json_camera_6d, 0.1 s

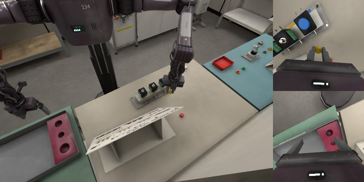R -517 121 686, 1 58 81, 98 -16 10, 110. L 208 0 828, 2 58 81, 99 8 -9, 23. Base. Camera 1620, -2 -58 -81
{"right": {"position": [-0.517, 0.121, 0.686], "rotation": [-0.184, -0.798, 0.574, 0.983, -0.158, 0.095], "gripper": 0.110}, "left": {"position": [0.208, 0.000, 0.828], "rotation": [0.114, -0.807, 0.579, 0.993, 0.079, -0.086], "gripper": 0.023}, "base": [0.000, 0.000, 0.000]}

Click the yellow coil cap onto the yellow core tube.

{"right": {"position": [-0.517, 0.121, 0.686], "rotation": [-0.184, -0.798, 0.575, 0.983, -0.158, 0.096], "gripper": 0.110}, "left": {"position": [0.165, -0.030, 0.815], "rotation": [0.097, -0.809, 0.579, 0.995, 0.066, -0.076], "gripper": 0.001}, "base": [0.000, 0.000, 0.000]}
